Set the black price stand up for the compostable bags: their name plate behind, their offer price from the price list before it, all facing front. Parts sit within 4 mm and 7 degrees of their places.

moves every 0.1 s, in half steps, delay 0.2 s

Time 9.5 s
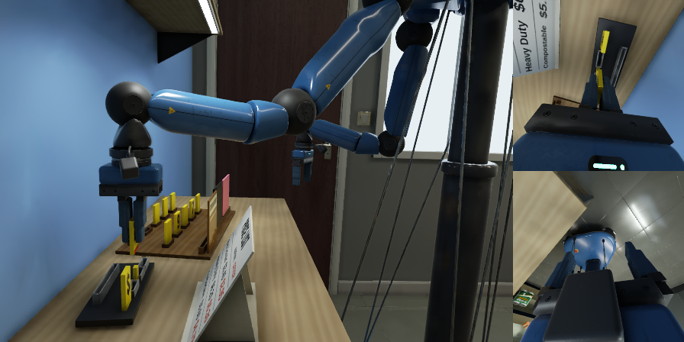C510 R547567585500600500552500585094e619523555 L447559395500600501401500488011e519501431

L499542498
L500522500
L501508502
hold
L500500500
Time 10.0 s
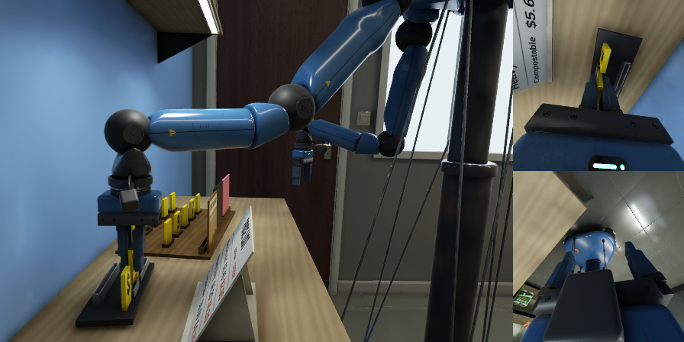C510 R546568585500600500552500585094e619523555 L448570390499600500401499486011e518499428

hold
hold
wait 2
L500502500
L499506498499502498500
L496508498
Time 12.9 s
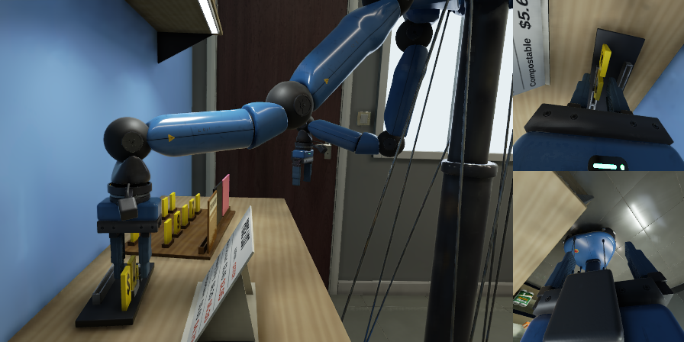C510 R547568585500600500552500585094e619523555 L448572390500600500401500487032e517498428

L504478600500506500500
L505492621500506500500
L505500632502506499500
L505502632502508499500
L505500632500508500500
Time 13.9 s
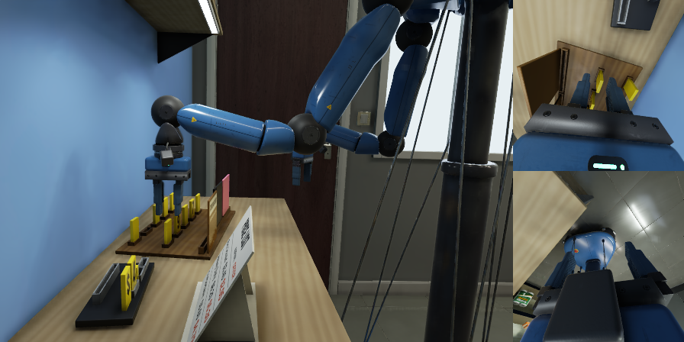C510 R547568585500600500552500585094e619523555 L450562447499600499400499498032e530513455

L507500631500508500500
L504500631501506502500
L505500623503506501500
L503502610502506499500
L503506582
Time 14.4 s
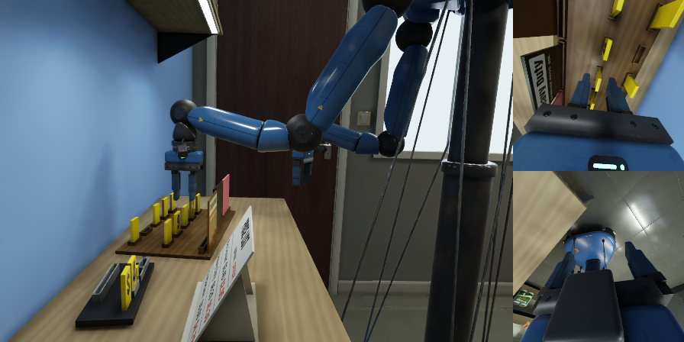C510 R547568585500600500552500585094e619523554 L452562484499600499400499505032e530512468

L501510548501502502500
L501514521
L500510504502502499500
hold
hold
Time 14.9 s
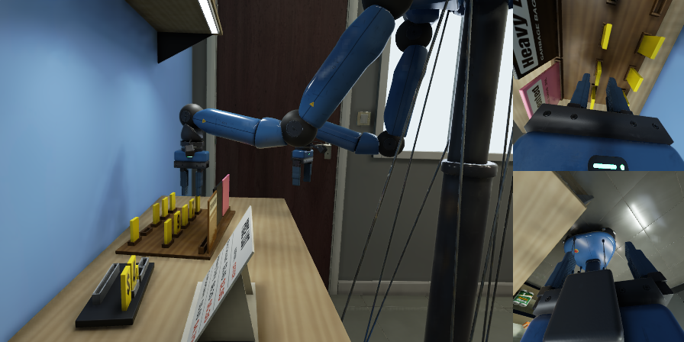C510 R546568585500600500552500585094e619523555 L452564503499600499400499508032e528510475

hold
L500512500
L502526499
L502542499
L502550499
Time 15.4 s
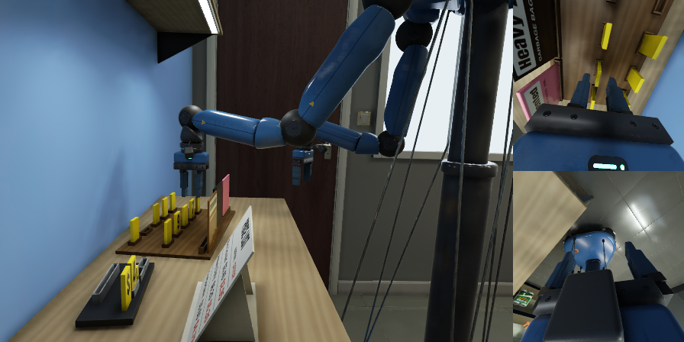C510 R547568585500600500552500585094e619523554 L452565503500600500400500509032e527510475

L500544500
L500532500500500500468
L500516500
hold
hold
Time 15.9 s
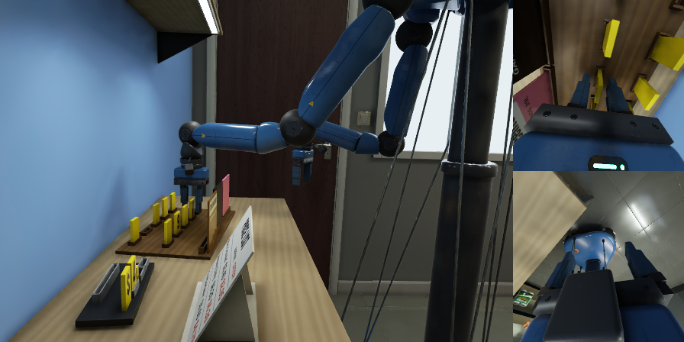C510 R547568585500600500552500585094e619523554 L453576503500600500400500509032e527510475

hold
hold
L500498500
L500488500
L500472500
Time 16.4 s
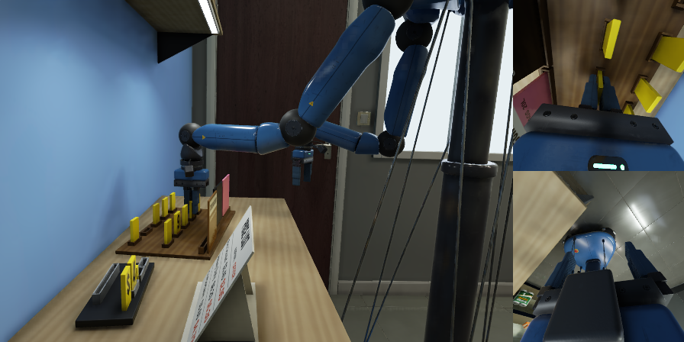C510 R547568585500600500552500585094e619523555 L453577503500600500400500509011e527510475

L502446499
L500424493
L499428471500498500500
L497444445500496500500
L496468412500494500500
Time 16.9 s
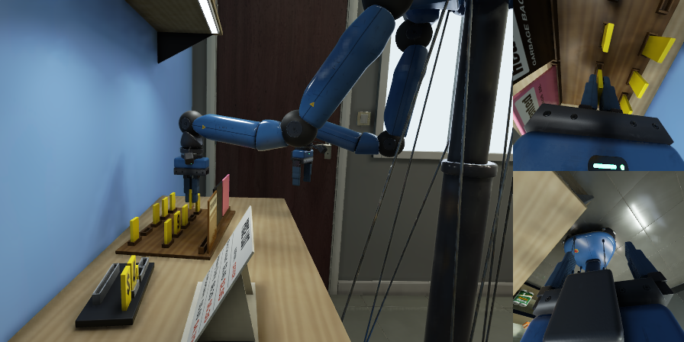C510 R547568585500600500552500585094e619523555 L453566502500600500400500509011e528510475

L494490386500494500500
L492500374499492498500
L491500372499492498500
L492500371498492501500
L492500371498492501500
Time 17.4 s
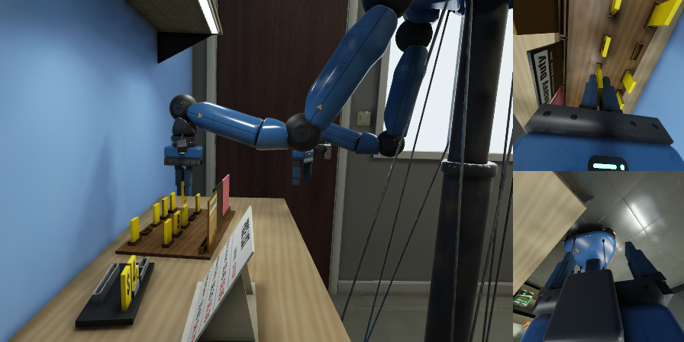C510 R547568585500600500552500585094e619523555 L451558477500600501400500503011e529512465

L492498374498492501500
L491498372498492501500
L492500371500492500500
L492500371500492500500
L492500374498492501500
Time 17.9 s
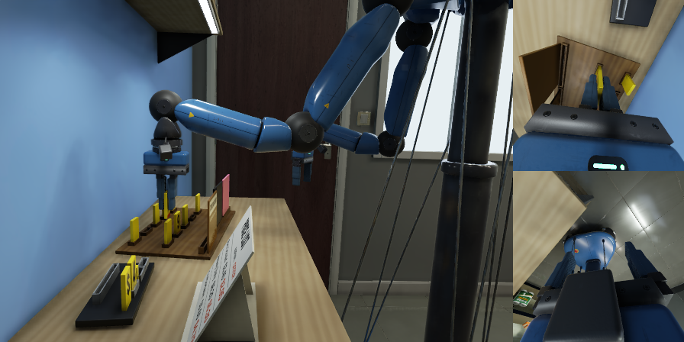C510 R547568585500600500552500585094e619523555 L449559442499600500400499495011e527511452

L493500380497492499500
L495510403497494499500
L495524430498496501500
L496540463
L499550487500498500500
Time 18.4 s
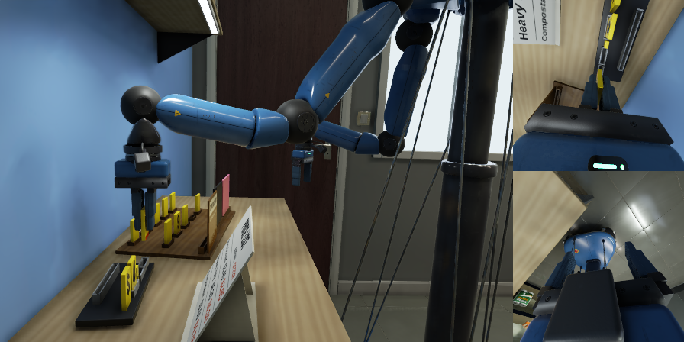C510 R547567585500600500552500585094e619523554 L447560409500600500401500488011e521505438

L499542498
L498524501
L501510502
hold
hold
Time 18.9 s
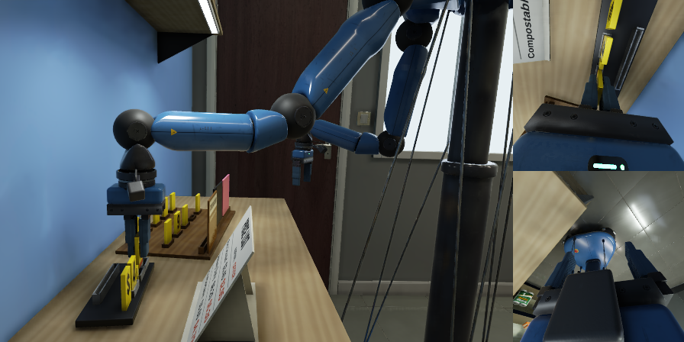C510 R547568585500600500552500585094e619523554 L446570404500600500401500487011e519503435

L500498500
hold
hold
hold
L499498498
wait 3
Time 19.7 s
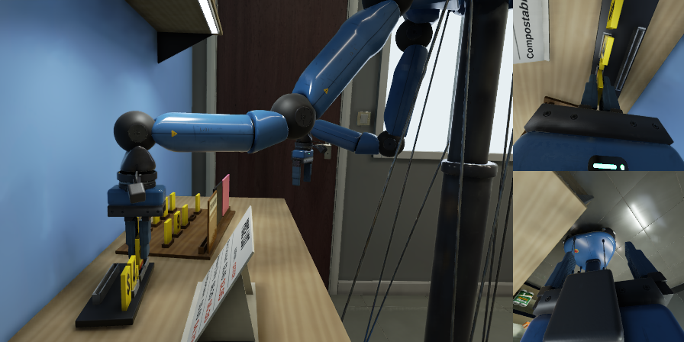C510 R547568585500600500552500585094e619523555 L446571404500600500401500487011e519503435

L500502500
L500506500
L500508500
L500510500
L500510500
L500510500
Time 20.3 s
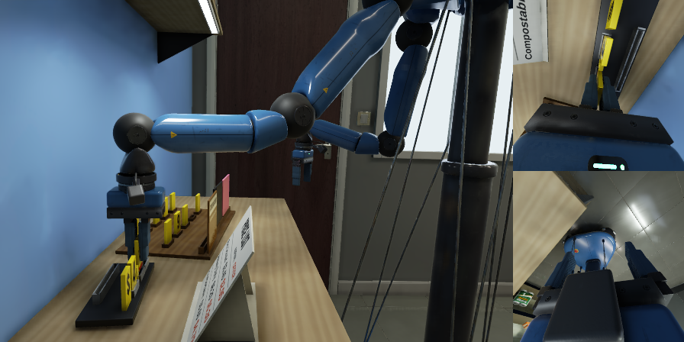C510 R547568585500600500552500585094e619523555 L446571404500600500401500487011e519502435

L500512500
L502512499
L499510498
L499510498
L500506500
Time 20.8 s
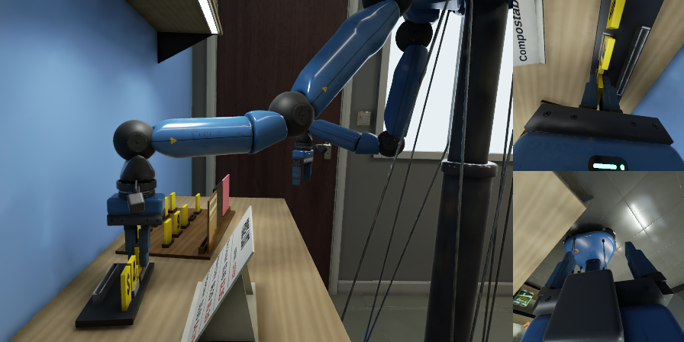C510 R547568585500600500552500585094e619523555 L446575404500600500401500487011e518502435

L502502499
hold
hold
L502502499500500500521
hold
hold
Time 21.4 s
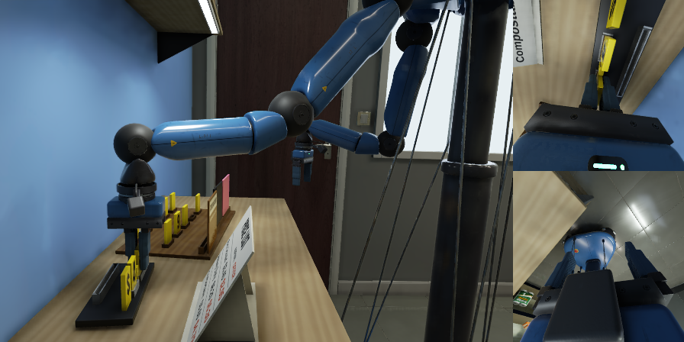C510 R547568585500600500552500585094e619523555 L446576404500600500401500487011e518502435

hold
hold
hold
L498492501
L500482500
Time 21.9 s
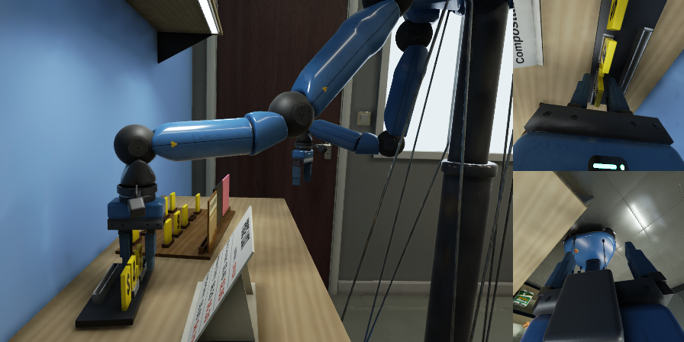C510 R546568585500600500552500585094e619523554 L446577403500600500401500487032e518502435

L499462503
L501440509500502500500
L503436528500504500500
L506452560500506500500
L505472590500508500500
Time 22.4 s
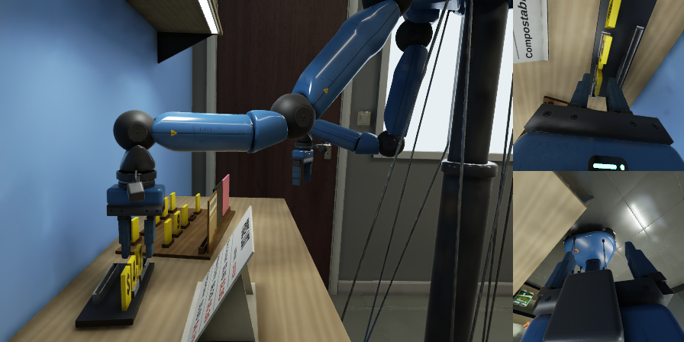C510 R546568585500600500552500585094e619523555 L446570404499600500401499487032e520503436

L506490614501510497500
L507500624501512497500
L508502626500512500500
L507500624500512500500
L507500624502512499500
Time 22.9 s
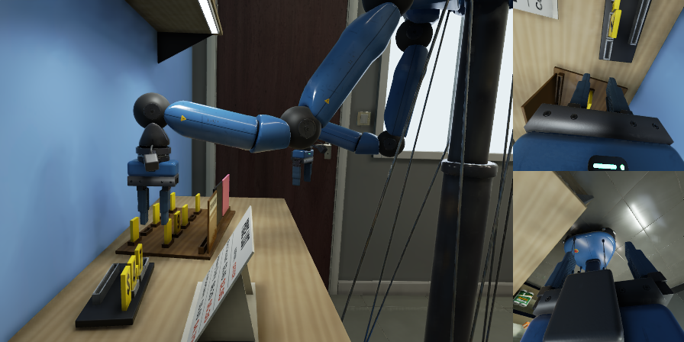C510 R547568585500600500552500585094e619523555 L447561430500600500400500496032e525510448

L507500615503512501500
L505504602501510502500
L505508574500506500500
L503512540502504499500
L500512516
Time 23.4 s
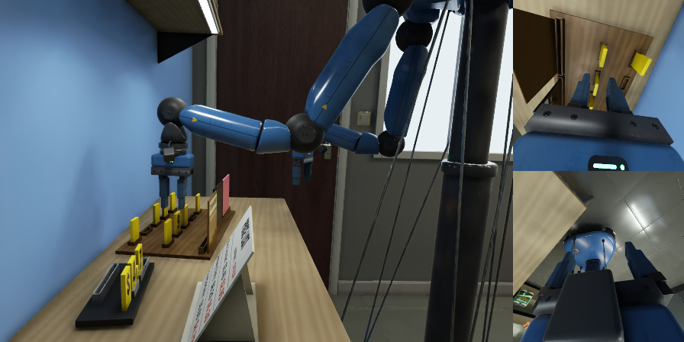C510 R547568585500600500552500585094e619523555 L449562462499600500400499507032e529513460

L499508505
L500504500
hold
hold
hold
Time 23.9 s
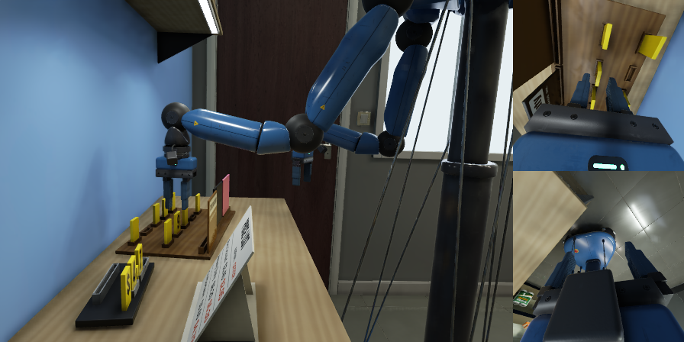C510 R546568585500600500552500585094e619523555 L450564468500600500400500508032e529513462

L500512500
L500526500
L499542498
L500550500
L500544500
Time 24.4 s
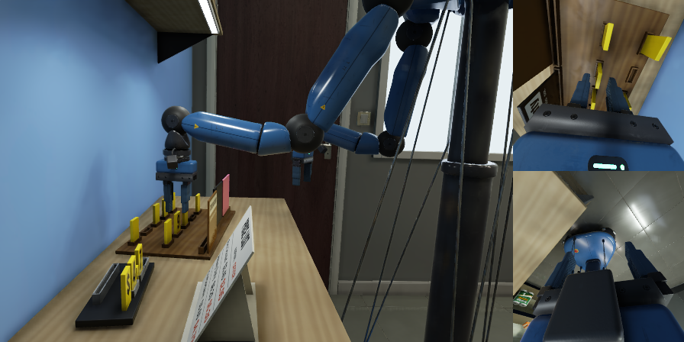C510 R547568585500600500552500585094e619523555 L450567468500600500400500508032e529513462

L500532500500500500468
L500516500
hold
hold
hold
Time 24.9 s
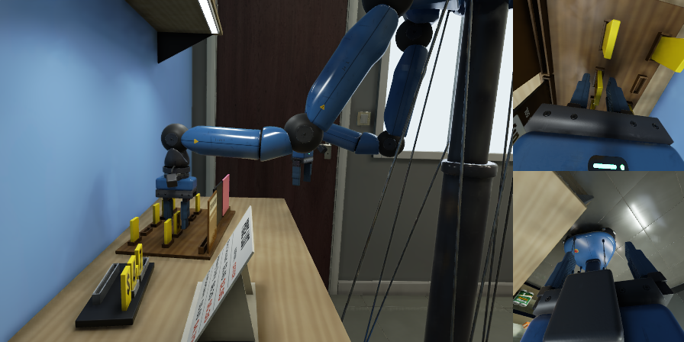C510 R546568585500600500552500585094e619523555 L449578468500600500400500508032e529513462

hold
L500496500
L500486500
L500470500
L501442497
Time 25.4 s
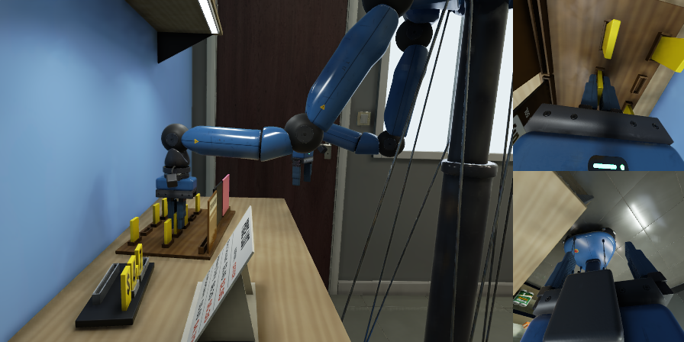C510 R547568585500600500552500585094e619523555 L449577468500600500400500508011e529513462

L501418490
L497422464500496500500
L495440433499492498500
L491466400499488498500
L488488376500486500500
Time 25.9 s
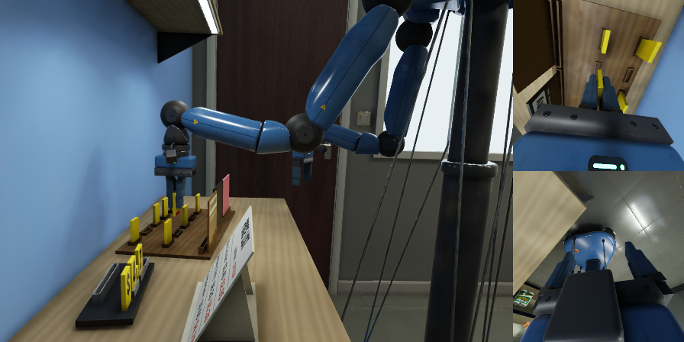C510 R547568585500600500552500585094e619523555 L449561464499600500400499507011e529512460

L486500366500484500500
L488502367500484500500
L491512377498486501500
L491526393498488501500
L494546429498492501500
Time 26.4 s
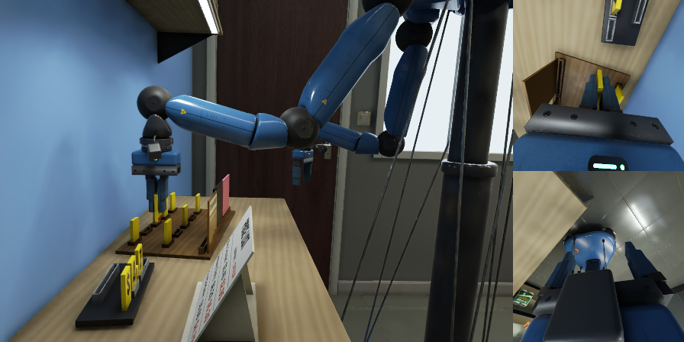C510 R546568585500600500552500585094e619523555 L446557431500600501400500494011e524509448

L496560463498496501500
L497550488
L499528498
hold
L501502502
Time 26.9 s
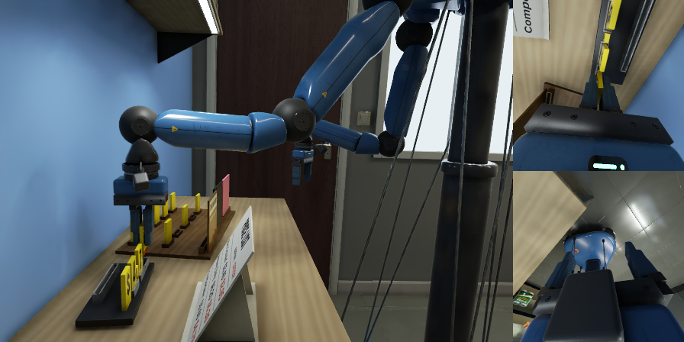C510 R547567585500600500552500585094e619523554 L445568414500600500401500487011e520505440

hold
hold
hold
L500504500
L500508500
